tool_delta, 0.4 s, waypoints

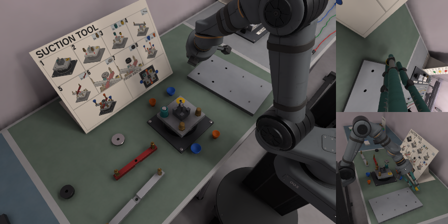R 110 609 710, -1 80 60, -55 -51 66, 27. Camera 675, 0 82 58, 100 0 0

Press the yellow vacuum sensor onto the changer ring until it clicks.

R545467442523536532473
